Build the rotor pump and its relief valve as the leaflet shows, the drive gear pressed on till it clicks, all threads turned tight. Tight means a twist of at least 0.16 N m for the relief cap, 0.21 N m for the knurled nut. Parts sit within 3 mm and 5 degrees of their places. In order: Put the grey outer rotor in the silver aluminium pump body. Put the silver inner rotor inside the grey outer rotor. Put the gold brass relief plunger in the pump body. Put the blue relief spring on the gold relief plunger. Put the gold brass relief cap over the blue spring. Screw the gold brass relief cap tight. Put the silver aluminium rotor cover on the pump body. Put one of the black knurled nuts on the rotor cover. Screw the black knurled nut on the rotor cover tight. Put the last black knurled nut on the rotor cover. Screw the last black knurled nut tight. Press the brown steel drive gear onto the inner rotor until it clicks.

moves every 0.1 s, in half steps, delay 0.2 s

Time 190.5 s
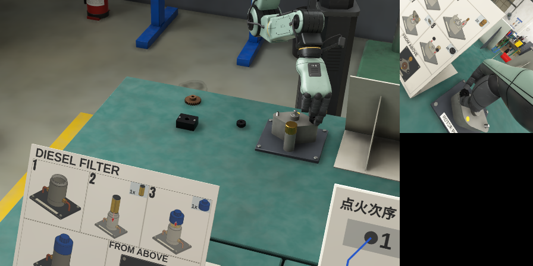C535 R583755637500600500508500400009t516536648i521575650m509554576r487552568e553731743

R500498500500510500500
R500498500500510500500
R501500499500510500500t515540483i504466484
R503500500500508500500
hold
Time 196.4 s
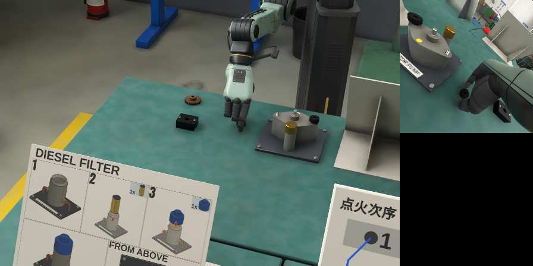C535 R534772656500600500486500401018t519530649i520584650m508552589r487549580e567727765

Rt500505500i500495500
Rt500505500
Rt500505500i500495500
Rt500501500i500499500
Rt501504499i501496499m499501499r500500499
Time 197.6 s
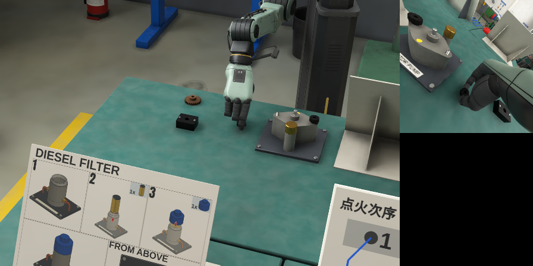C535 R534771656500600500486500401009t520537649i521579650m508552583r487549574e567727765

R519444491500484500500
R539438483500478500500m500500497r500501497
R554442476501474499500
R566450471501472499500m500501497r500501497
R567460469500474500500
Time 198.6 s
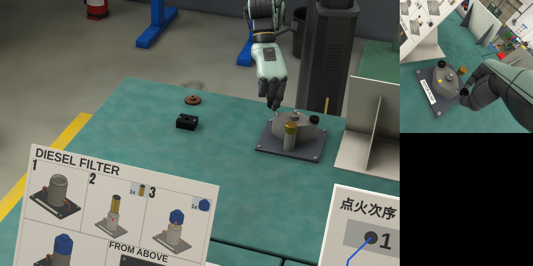C535 R556749646499600500520500402010t520537649i521578650m508553576r487551568e557731750

R503512500
R501508501
hold
hold
hold
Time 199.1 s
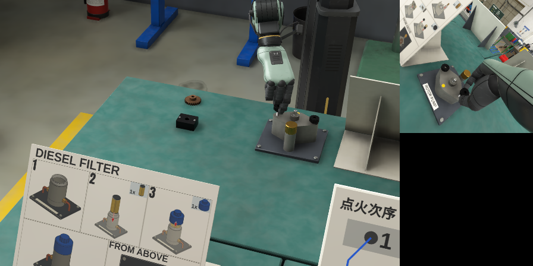C535 R558751645500600500521500402010t520537649i521578650m508553576r487551568e557731751

hold
R500500503
R498504504
R499506501
R500508500
R500508500
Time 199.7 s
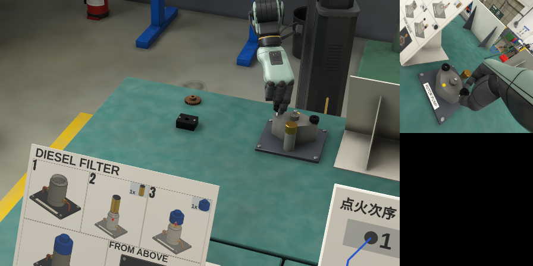C535 R558751646500600500521500402010t520537649i521578650m508553576r487551568e557731752

R500510500
R500510500
R500506500
hold
hold
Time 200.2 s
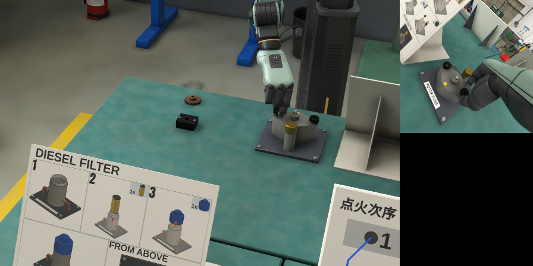C535 R558754646500600500521500402010t520536649i521578650m508553576r487551568e557730753

Rt501505499i501495499m500500501r500500501
Rt500496500i500504500m500500503r500499502
Rt498496500i502505500m500500504r500499503
Rt492498500i508503500r500499503
Rt485503500i513497500m500500503r500500503
Rt483508500i515492500
Rt488509500i510491500m500500502r500500502
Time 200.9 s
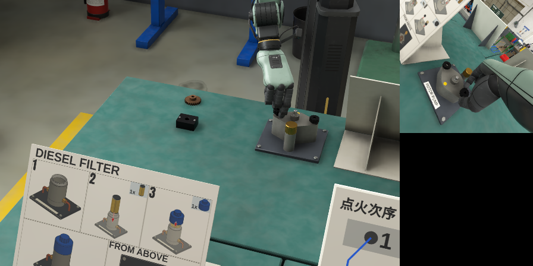C535 R558754646500600500521500402015t512533649i529581650m508553580r487550572e557730753

Rt498510499i503491499
Rt507511499i496490498m500500501
Rt510512499i493489497m500500501r500500501
Rt511507500i495493498
Ri495494498m500500501r500500501
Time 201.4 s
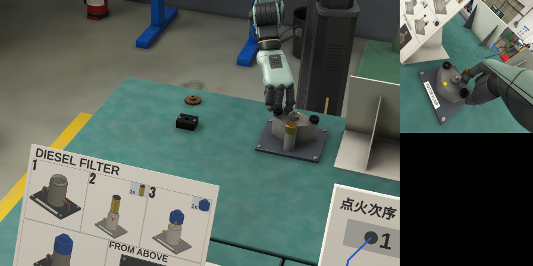C535 R558754646500600500521500402000t503544649i537570649m508553582r487550574e557730753

Rt512506499i495494498
Rt513506498i494494497
Rt513507498i493494497m500500501r500500501
Rt514508497i493493496
Rt514510497i493492497
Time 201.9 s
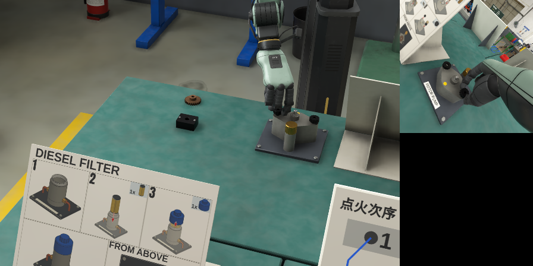C535 R558754646500600500521500402005t508539649i530574650m508553583r487550575e557730753

Rt513511496i494490497
hold
Rt505500499i498502500
Rt502497500i499504500
Rt501496500i499505500
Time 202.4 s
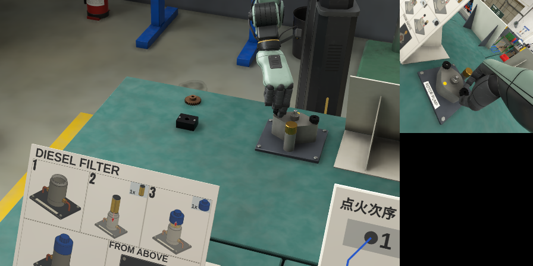C535 R558754646500600499521500402010t520536649i521577650m508553584r487550575e557730753

Rt495498500i504503500
Rt488501500i512499500
Rt482506500i516494500
Rt484509500i515491500
Rt493510499i507491499
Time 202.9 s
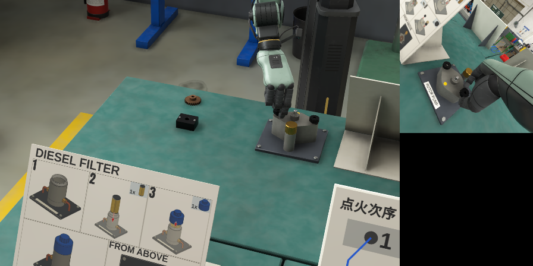C535 R558754646500600500521500402013t509534649i532580650m508553584r487550575e557730753

Rt503511499i499490498
Rt509512499i493489497
Rt511507500i494492498
hold
Rt511506499i495494498
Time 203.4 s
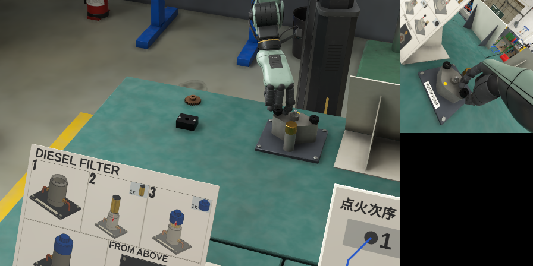C535 R558754646500600500521500402000t504544649i535570649m508553584r487550575e557730753

Rt512506498i494494497
Rt513507498i493494497
Rt514508498i493493497
Rt514509497i493492497
Rt513511497i493491497
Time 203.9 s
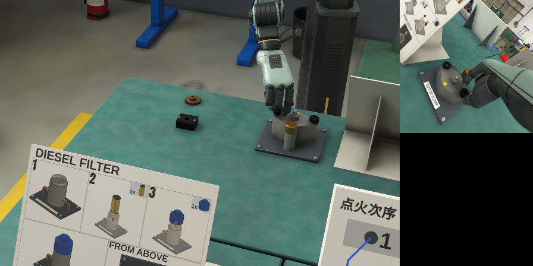C535 R558754646500600500521500402007t510538649i529575650m508553584r487550575e557730753

Rt511512496
Rt505500499i497501500
R501500501t503498499i499504500
Rt502496500i499505500
Rt498497500i501504500
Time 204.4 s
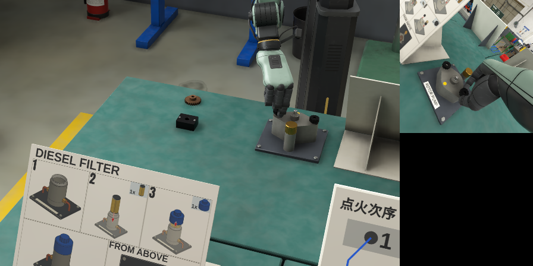C535 R558754646500600499521500402012t520535649i521578650m508553584r487550575e557730753

Rt490500500i508501500
Rt483505500i515496500
Rt483509500i517491500
Rt489510500i510491500
Rt499510500i501490499
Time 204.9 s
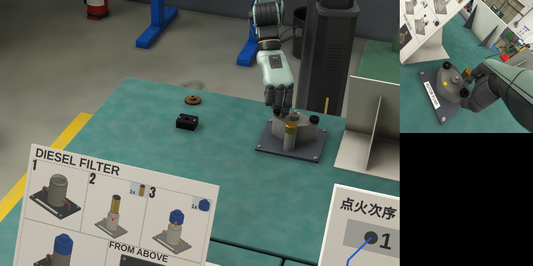C535 R558754646500600500521500402010t505536649i535578650m508553584r487550575e557730753

Rt507512499i495489497
Rt510511499i494489497
Rt510507500i495493498
Rt511506499i495494498
Rt512506498i494494497
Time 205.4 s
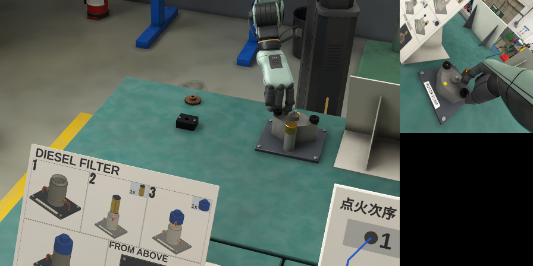C535 R558754646500600500521500402000t504544649i536570650m508553584r487550575e557730753

Rt513506498i494494497
Rt513507498i493494497
Rt514509497i493493497
Rt514510497i493492497
Rt512512496i494490497
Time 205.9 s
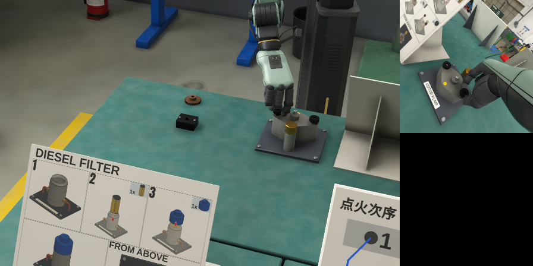C535 R558754646500600500521500402008t512537649i528576650m508553584r487550575e557730753

Rt509512496
Rt504499499i498502500
Rt502496500i499505500
Rt500496500i500505500
Rt494498500i506503500
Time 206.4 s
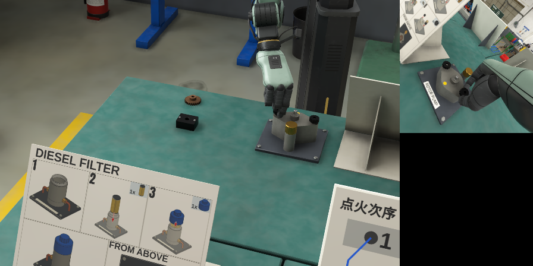C535 R558754646500600499521500402013t521534649i520579650m508553584r487550575e557730753

Rt486502500i513498500
Rt482507500i517493500
Rt486510500i513491500
Rt495510500i505491499
Rt504512499i497489498
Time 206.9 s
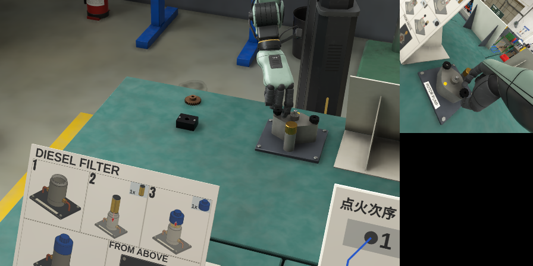C535 R558754646500600500521500402011t505536649i536578650m508553584r487550575e557730753

Rt509512499i493488497
Rt510507500i494492498
Rt510506500i495494498
Rt511506499i495494498
Rt512507498i494494497
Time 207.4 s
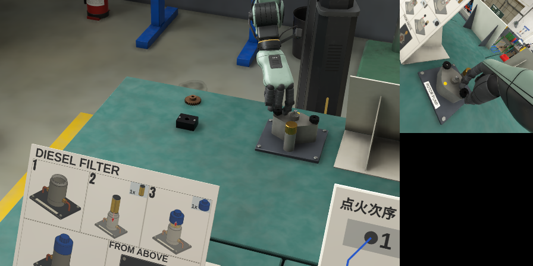C535 R558754646500600500521500402000t504543649i535570650m508553584r487550575e557730753

Rt513507498i493494497
Rt514508497i493493497
Rt514510497i493492497
Rt513511496i494491496
Ri496490497
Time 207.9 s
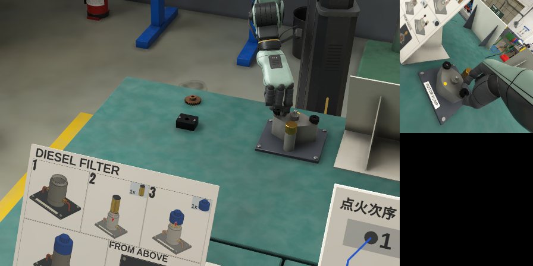C535 R558754646500600499521500402009t514537649i526576650m508553584r487550575e557730753

Rt504500499i497501500
Rt502497499i499504500
Rt501496500i499505500
R500500500t497497500i503503500
Rt489500500i510500500
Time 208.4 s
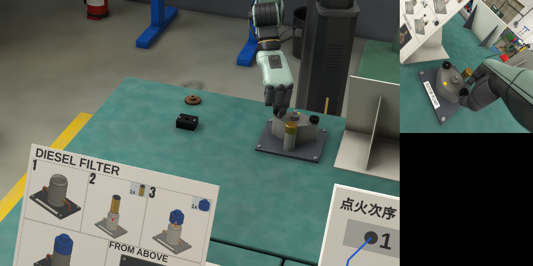C535 R558754646500600499521500402013t521534649i520580650m508553584r487550575e557730753

Rt483506500i516495500
Rt483509500i516492500
Rt491510500i509491500
Rt501511500i500490499
Rt508512499i494488497
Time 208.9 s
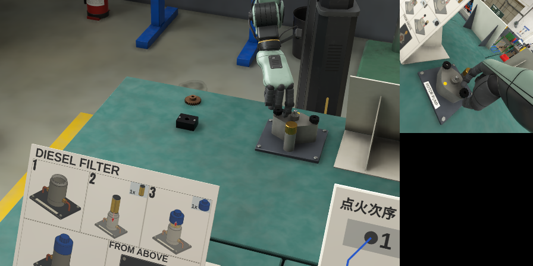C535 R558754646500600500521500402005t502539649i539575650m508553584r487550575e557730753

Rt509511499i493489497
Rt510507500i495493498
Rt511506499i495494497
Rt512506499i494494497
Rt513506498i493494497
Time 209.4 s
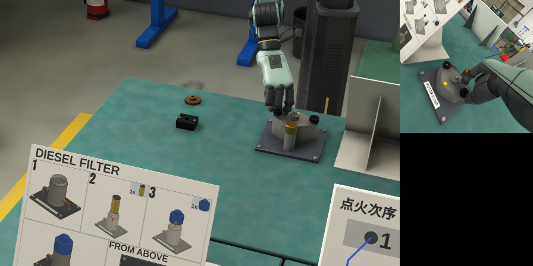C535 R558754646500600500521500402000t504543649i535571650m508553584r487550575e557730753

Rt513507497i492493497
Rt513509497i492492497
Rt513510497i493491497
Rt511512497
Rt509513496
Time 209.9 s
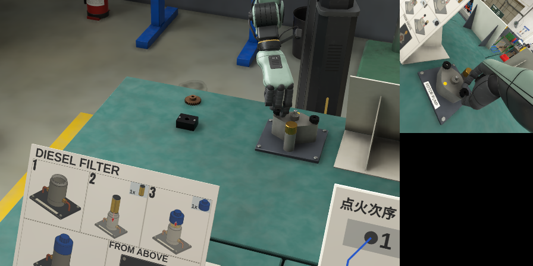C535 R558754645500600500521500402010t516536649i524577650m508553584r487550575e557730753

Rt503499499i498503500
Rt502496499i499505500
Rt499496500i500505500
Rt492498500i507502500
Rt485503500i514497500
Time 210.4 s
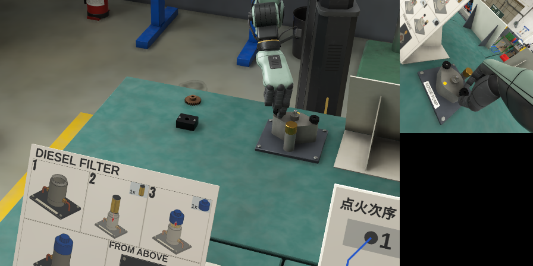C535 R558754646500600499521500402014t521534649i520580650m508553584r487550575e557730753

Rt482508500i517492500
Rt488510500i512491500
Rt497511500i503491499
Rt506512499i496489497
Rt509512499i493488497
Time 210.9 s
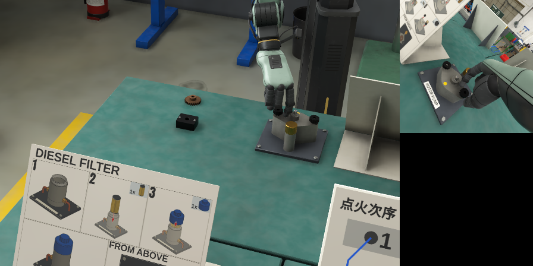C535 R558754646500600500521500402003t502541649i539573650m508553584r487550575e557730753

Rt510507499i495493498
Rt510506499i495494498
Rt511506499i494494497
Rt512506498i494494497
R500500500t513507498i493494497
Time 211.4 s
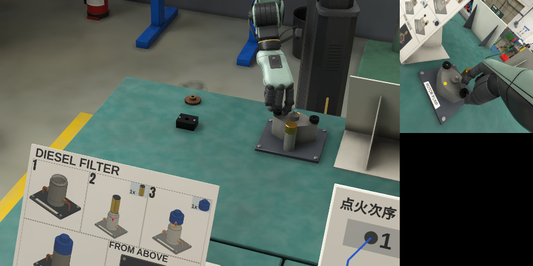C535 R558754646500600500521500402002t506542649i534572650m508553584r487550575e557730753

Rt514508497i493493497
Rt514510497i493492497
Rt512512497i494491497
Rt510513496
Rt504500499i497502500
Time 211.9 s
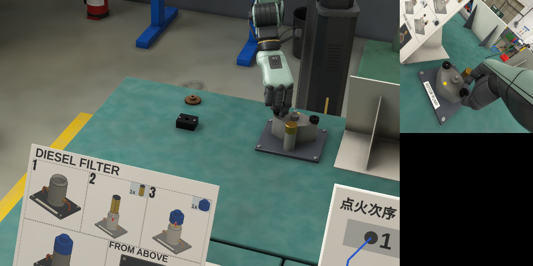C535 R558754645500600499521500402010t518536649i523577650m508553584r487550575e557730753

Rt503497499i499505500
Rt501496500i499505500
Rt495498500i504503500
Rt487501500i512499500
Rt482506500i517494500
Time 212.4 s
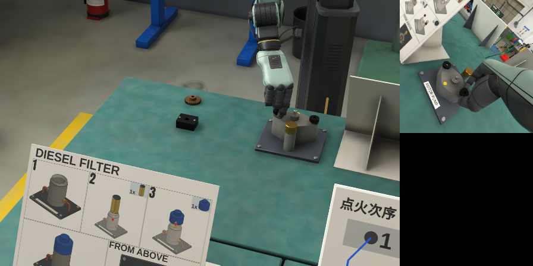C535 R558754646500600500521500402016t521532649i521582650m508553584r487550575e557730753

Rt484509500i515491500
Rt493510499i506491499
Rt503511499i498490498
Rt509512499i493488497
Rt511507500i495492498
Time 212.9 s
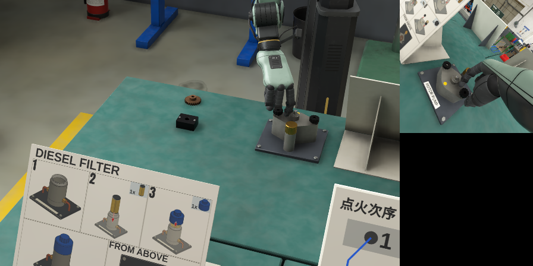C535 R558754646500600500521500402002t502542649i539573650m508553584r487550575e557730753

Ri495493498
Rt511506499i495494498
Rt511506498i494494497
Rt512507498i493494497
Rt514508498i493493497
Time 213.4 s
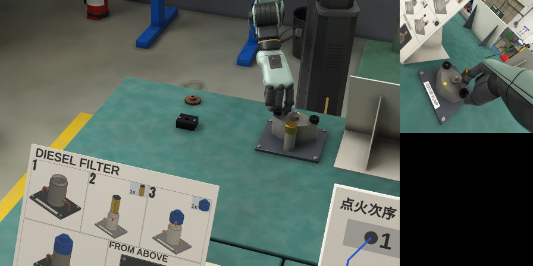C535 R558754646500600500521500402003t506541649i533572650m508553584r487550575e557730753

Rt514509497i493492497
Rt513511497i493491497
Rt512512496
Rt506500499i497501500
Rt503498499i499504500
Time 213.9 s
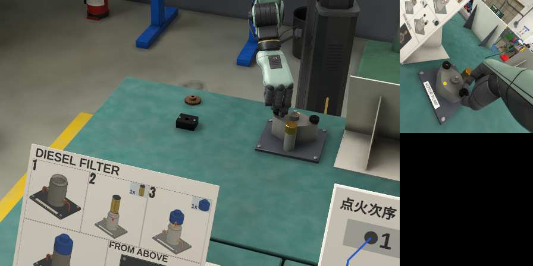C535 R558754645500600500521500402010t518536649i521577650m508553584r487550575e557730753

Rt502496500i499505500
Rt498497500i502504500
Rt490500500i508501500
Rt483505500i515496500
Rt482509500i516491500
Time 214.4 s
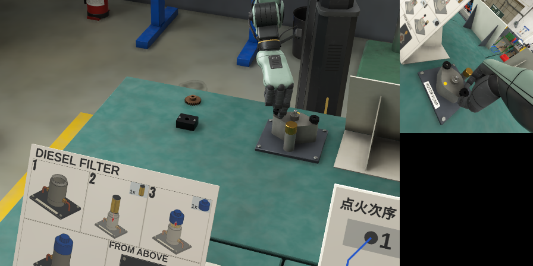C535 R558754646500600500521500402016t520532649i521582650m508553584r487550575e557730753

Rt489510500i510491500
Rt500510500i502490499
Rt508512499i495489497
Rt510511499i494489497
Rt510507500i495493498
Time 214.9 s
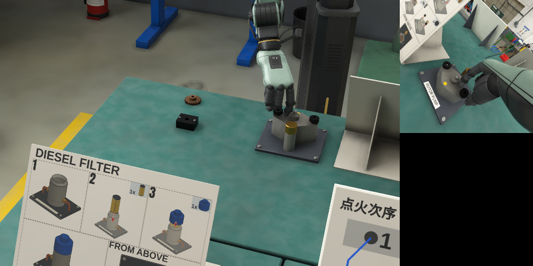C535 R558754646500600500521500402000t503544649i537570650m508553584r487550575e557730753

Rt510506499i495494498
Rt512506498i494494497
Rt512506498i493494497
Rt514507498i493494497
Rt514509497i493493497
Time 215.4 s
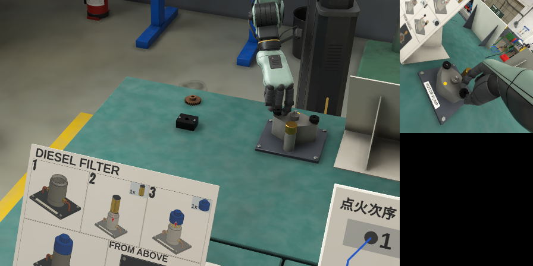C535 R558754646500600500521500402003t506541649i533573650m508553584r487550575e557730753

R501500501t514510497i493492497
Rt512512496i495490497
Rt509513496
Rt504499499i498502500
Rt503496500i499505500
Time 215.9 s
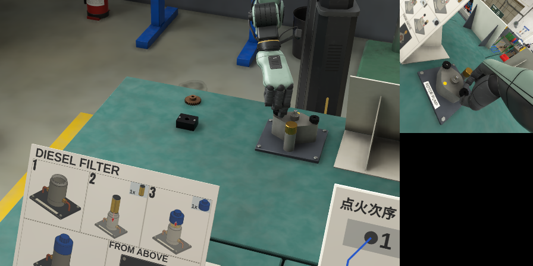C535 R558754645500600499521500402010t519536649i521577650m508553584r487550575e557730753

Rt501496500
Rt494498500i505503500
Rt486502500i513498500
Rt482508500i517493500
Rt486510500i513491500
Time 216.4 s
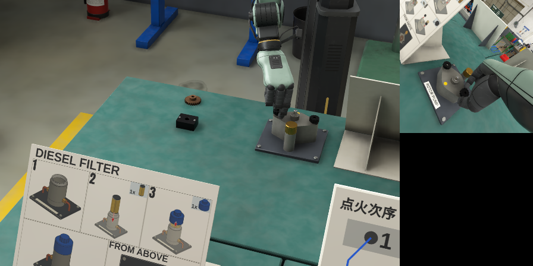C535 R558754646500600500521500402016t518532649i523582650m508553584r487550575e557730753

Rt495510499i505491499
Rt504511499i497490498
Rt509512499i493488497
Rt510507500i494492498
Rt510507500i495494498
